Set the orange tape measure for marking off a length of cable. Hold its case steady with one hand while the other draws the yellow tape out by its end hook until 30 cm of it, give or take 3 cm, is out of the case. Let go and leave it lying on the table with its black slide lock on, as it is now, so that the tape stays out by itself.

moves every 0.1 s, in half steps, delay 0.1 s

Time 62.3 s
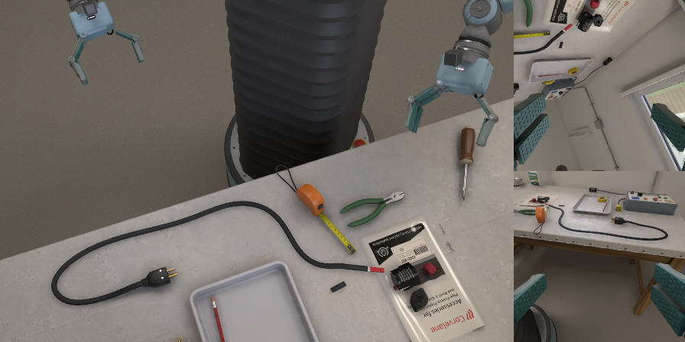C561 R412762456540546421412496453120e429706536 L576731393469544416579462451120e634670468

hold
L500502500502496504500
L502504500504490510500
L502506500506482520500
L502510500510472532500
L502516498513462544500
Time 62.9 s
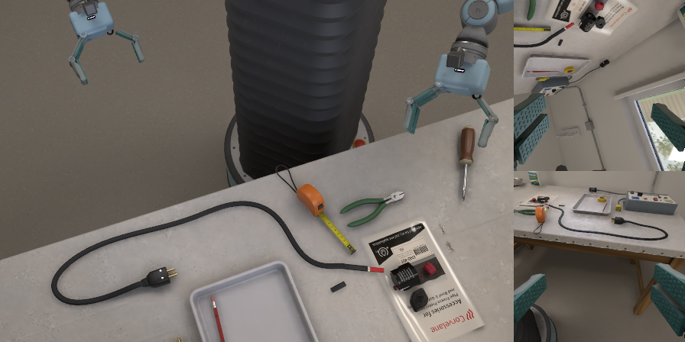C561 R412762456540546421412496453120e429706536 L576733393474543414589477461120e632677474

L500520498515456552500
L498522498515452554500
L498524496515450554500
L494528494515448556500
L490530492513446556500
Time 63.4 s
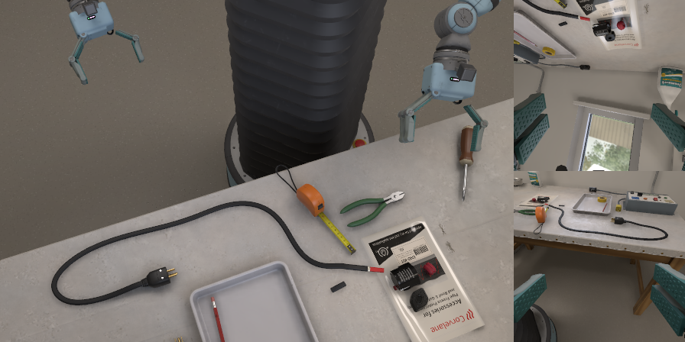C561 R412762456539546421412496453120e429706536 L576739392492547412596529506120e619696485

L486528492511446554500
L484530492509446554500
L482530490509444554500
L478530490509442554500
L476528490507442552500
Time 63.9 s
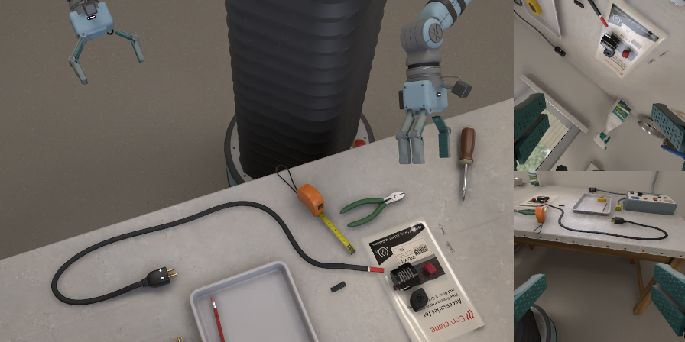C561 R412762456539546421412495453120e429706536 L571748389511556418553567552120e597712487

L474528490505442550500
L470528488505440548500
L468528490505440548460
L466526492505440548460
L464526491503438548460
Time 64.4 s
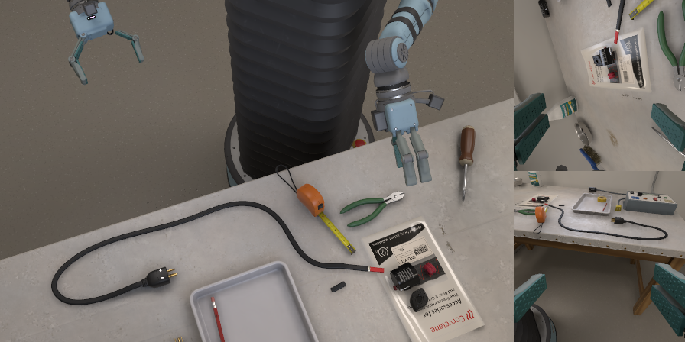C561 R412762456539546421412496453120e429706536 L563756386526569432483573567113e575719479

L462526491503436544460
L458526493503434544462
L454524497505436542500
L452524499505436542500
L450524501505434542500
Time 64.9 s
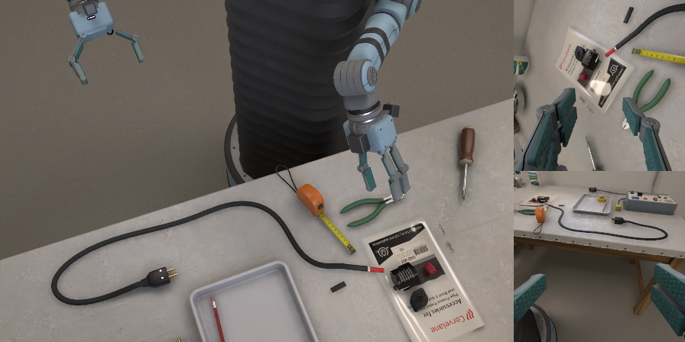C561 R412762456539546421412496453120e429706536 L551763385531583453423551539059e559719466

L446522505505432540500
L440522511507432540500
L434522515507432538500
L432520519509432538500
L428518523511430538500
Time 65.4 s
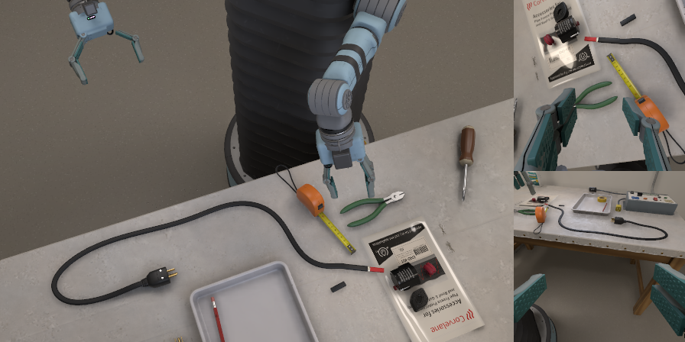C561 R412762456539546421412496453120e429706536 L535769388522595477403518482059e549714455

L432516523512438534500
L442512519512448528500
L454508515510458522500
L470506512506472516500
L482504508504484510500
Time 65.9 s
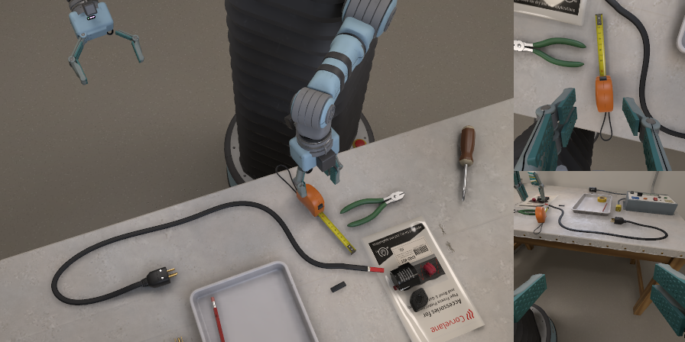C561 R412762456540546421412496453120e429706536 L520772393507599492419501441059e544711451

hold
hold
hold
hold
L502512500
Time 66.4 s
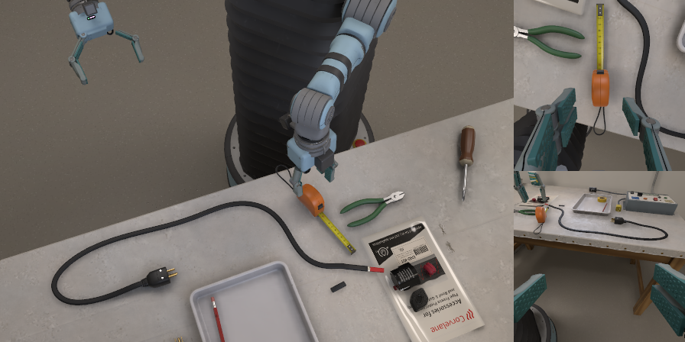C561 R412762456540546421412496453120e429706536 L520772394506600493420500439059e544711451

L502528498
L502550498
L502564498498500502500
L500562498
L500550498
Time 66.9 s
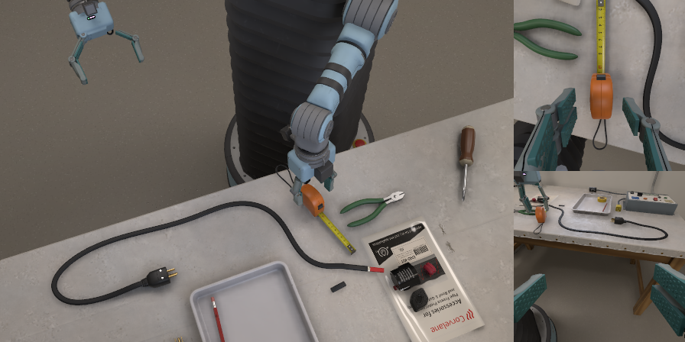C561 R412762456540546421412496453120e429706536 L520786393505600493420500439059e544710447

L500534498
L500520500
L500508500
hold
L502500500
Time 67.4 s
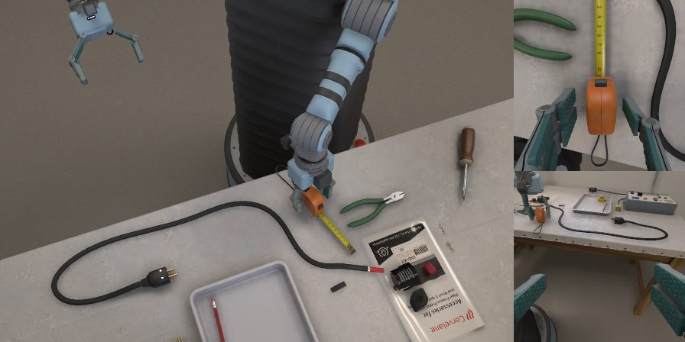C561 R412762456540546421412496453120e429706536 L520791393505600493420500440059e544708445

L502500500500500500460
L500500500500500500460
L500500500500500500460
L500500500500500500469
hold
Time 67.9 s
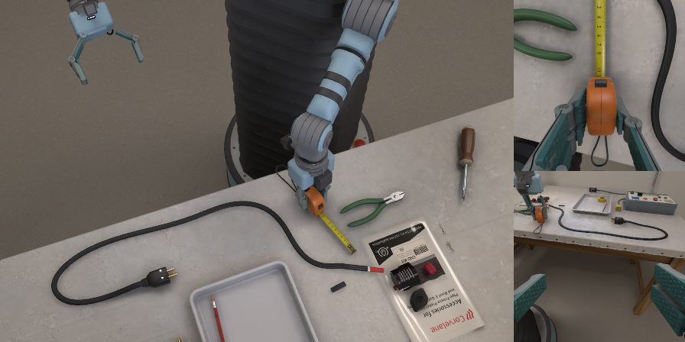C561 R412762456540546421412496453120e429706536 L520791393505600493420500439029e544708445

hold
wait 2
L500490498
L498476498
L494456492496502504500
L490442486492510510500
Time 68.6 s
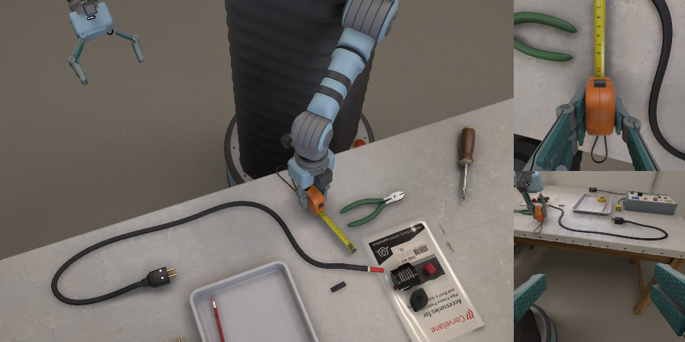C561 R412762456540546421412496453120e429706536 L520788393504600492420499440029e545710448

L480436472486528516500
L471438462478548520500
L467452462474560520500
L465464464470566516500
L464474466466566512500
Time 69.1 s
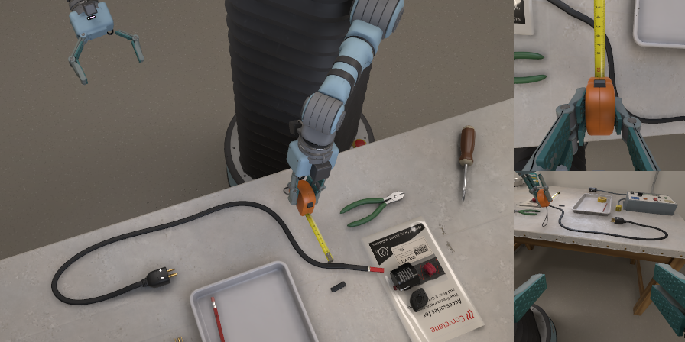C561 R412762456540546421412496453120e429706536 L514773386486597479407480469029e549713451

L462478467462566509500
R504500494502498504500 L460484469460564505500
R508502486504494508500 L458486473460562499500
R514504472508490516500 L456488475458562493500
R521506460510486522460 L456492475458562489500
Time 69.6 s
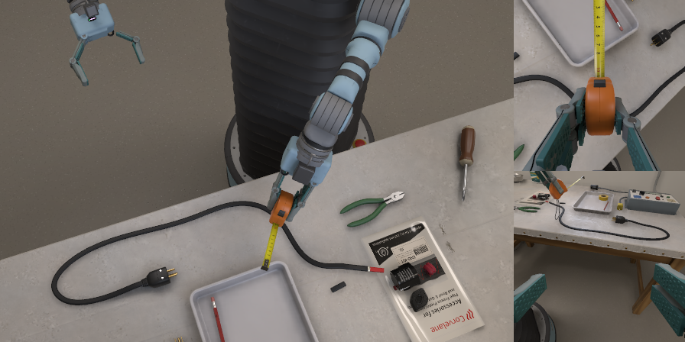C561 R414763454540550423413493451120e430707534 L502768377462585464412477541029e550713451

R529504448510484528460 L456494479462560483500
R535502436508482532460 L458496483466558476500
R539498429506484534460 L458498485466560472500
R543494427502486532460 L456498489466562472500
R545492429498488530460 L458498493466560472500
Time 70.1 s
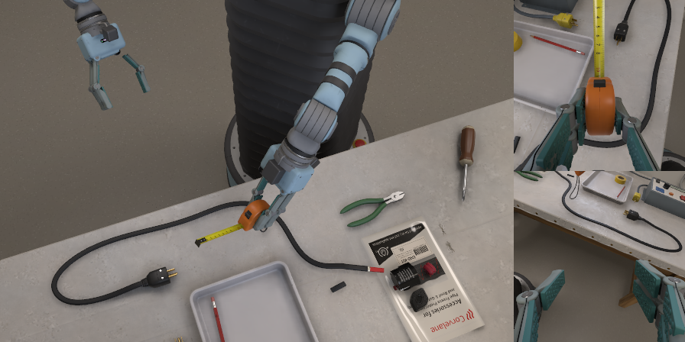C561 R422764437535565433426475437080e437712522 L490768372456580460448513584029e543709446

R547490429494490528500 L458500497466558470500
R549486431492492526500 L460500499466558470500
R551484431490492526500 L460498501466560470500
R549484433490494526500 L464500503466558472500
R547484439490496524500 L468500506468556474500
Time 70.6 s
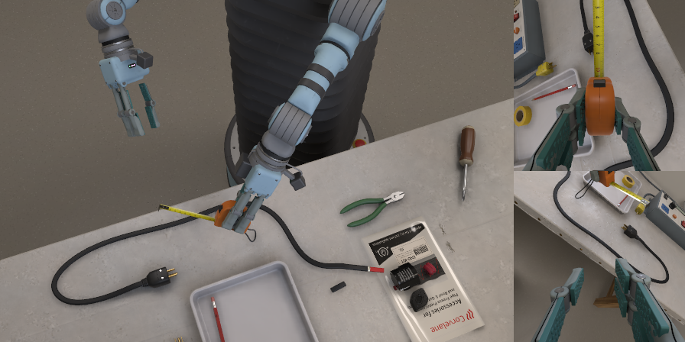C561 R435760418523569431441453434040e452716509 L479768371456580460507547588029e535703443

R539486451490496518500 L472498506474548476500
R531486460492496514500 L478498508478540480500
R520490474494498510500 L484498506484530486500
R514494484496500506500 L490500504490518490500
L496500502494508496500
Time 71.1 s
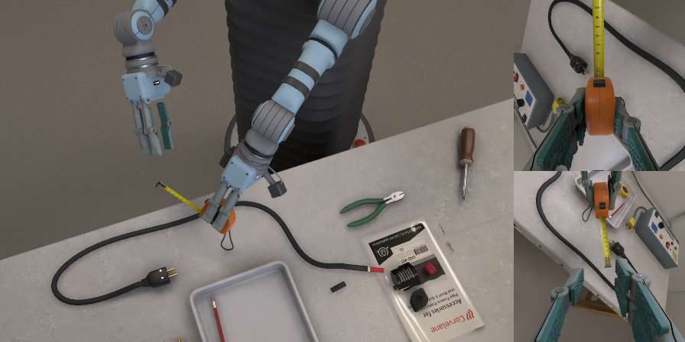C561 R443757406515567427451441436040e461716502 L473768373455580460547559566029e532700441

L500498502
L500498502500500500500
hold
R500500500
hold
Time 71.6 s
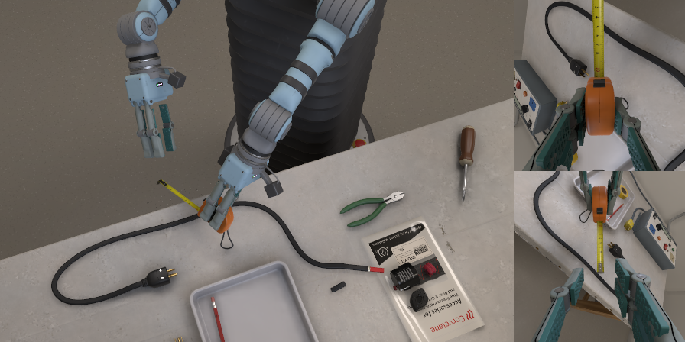C561 R444757406515566427451441436040e461716502 L473768373456580460549559564029e532701442

hold
hold
hold
hold
hold
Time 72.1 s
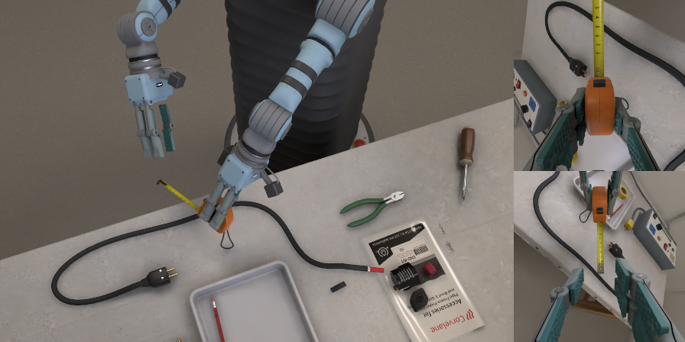C561 R444757405515566427451441436040e461716502 L473768373456580460549559564029e531701442

hold
hold
hold
hold
hold
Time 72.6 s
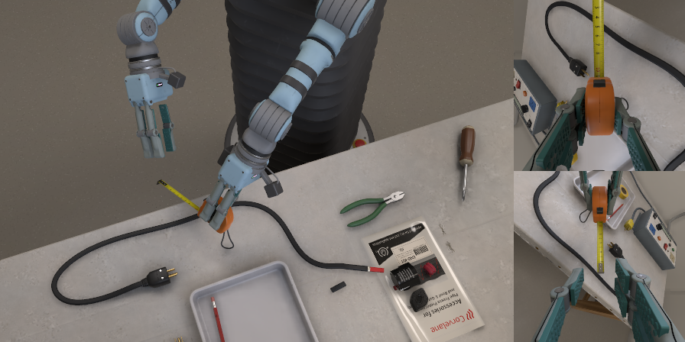C561 R444757405515566427451441436040e461716502 L473768373456580460549559564029e532701442

hold
hold
hold
hold
hold
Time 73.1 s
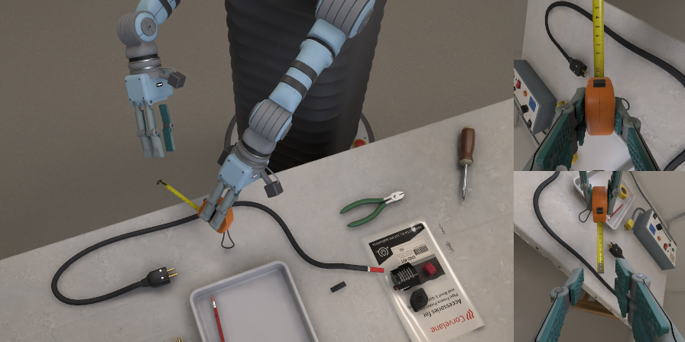C561 R444757405515566427451441436040e461716502 L473768373456580460549559564029e532701442

hold
hold
hold
hold
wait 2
R498510494
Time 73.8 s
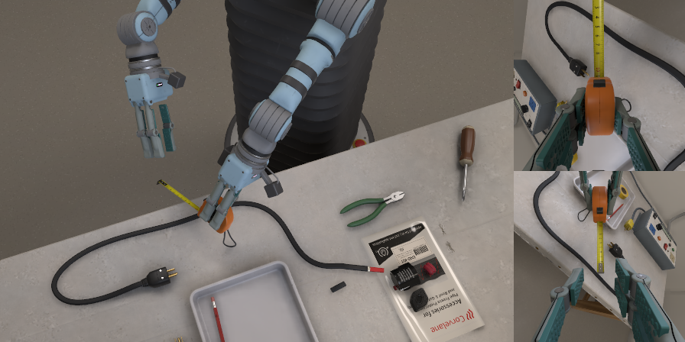C561 R444757405515566427451441436040e461716502 L473768373456580460549559564029e532701442

R494522484
R492536470500498502500
R493544462500496502500
R495544462
R498538466
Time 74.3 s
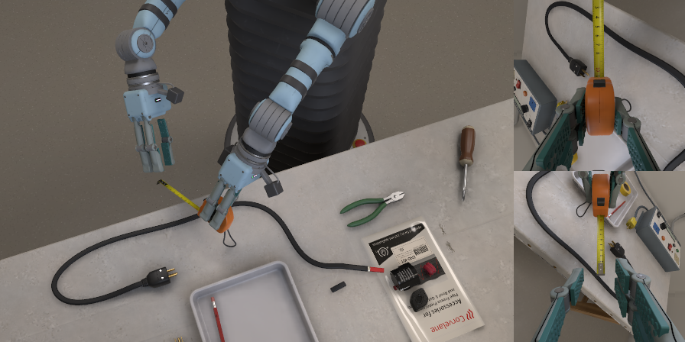C561 R442766398517566427453440435040e456711492 L473768373456580460549559564029e532701442

R502526474
R502516482
R502510490
R502506494
hold
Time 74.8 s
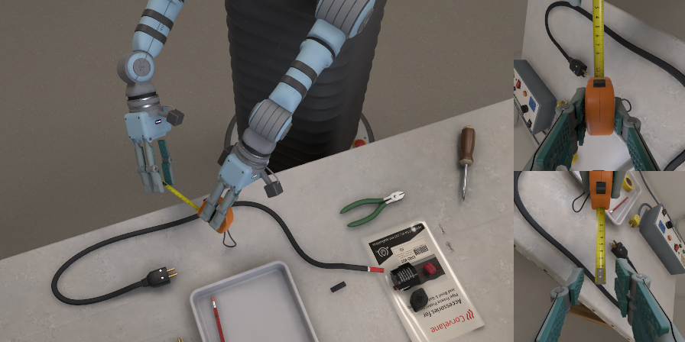C561 R442771393516566427453440435040e454706484 L473768373456580460549559564029e531701442

R500500500
R500500500500500500460
hold
hold
hold
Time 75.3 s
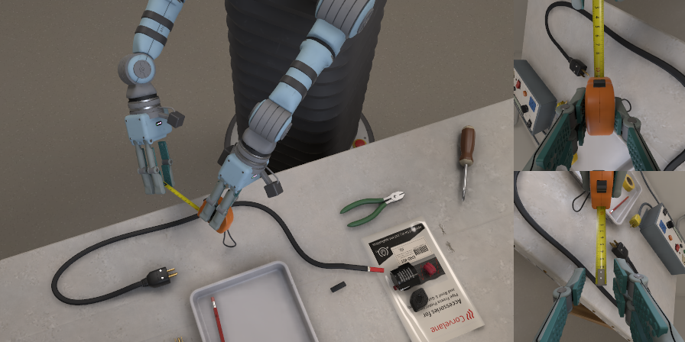C561 R442772393516566427453440435021e454706484 L473768373456580460549559564029e532701442

hold
hold
R500500502502498502500
hold
hold
